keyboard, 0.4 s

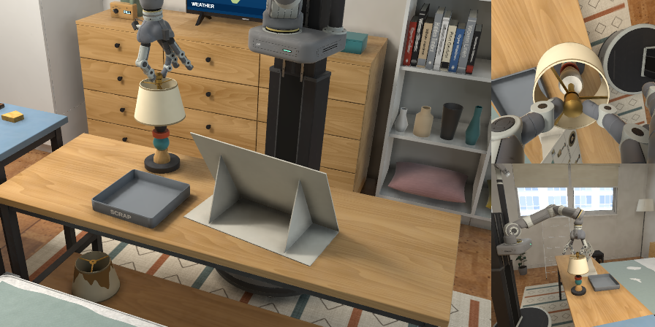R -264 600 1730, 4 100 3, 70 -5 72, 22, tips 0 -24 176, 30 98 176, 0 21 178, -30 108 170. Base. Camera 940, 1 47 88, 100 -3 0

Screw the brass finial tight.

> r1 z5 thumb 0 -15 4 middle 0 20 6
